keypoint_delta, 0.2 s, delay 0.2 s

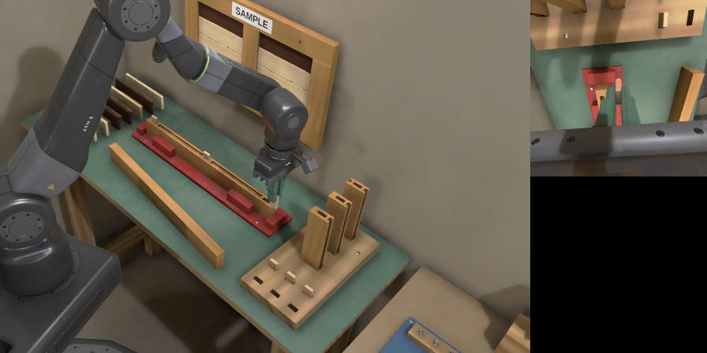R 87 832 876, 0 100 0, -68 0 -74, 7. Base. Camera 973, 5 66 75, 100 -8 0

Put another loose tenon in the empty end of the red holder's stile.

R488529561496501496505501506 B500500500
